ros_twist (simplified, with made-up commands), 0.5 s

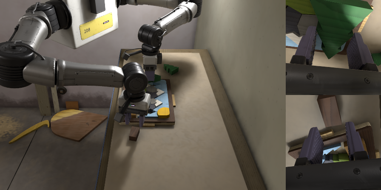R 526 -280 73, 0 0 -100, -92 -38 0, 38. L 415 -38 92, 0 -1 -100, -58 81 -1, 51. Base. Camera 915 -759 653, -47 64 -61, 80 60 0

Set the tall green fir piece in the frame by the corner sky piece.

right_twist: {linear: {x: 0.002, y: -0.004, z: -0.003}, angular: {x: 0.00, y: 0.00, z: 0.00}}
right_gripper: {position: 0.038}
left_twist: {linear: {x: -0.001, y: 0.000, z: -0.009}, angular: {x: 0.01, y: 0.00, z: -0.01}}
left_gripper: {position: 0.044}
cmd_vel: {linear: {x: 0.000, y: 0.000}, angular: {z: 0.000}}
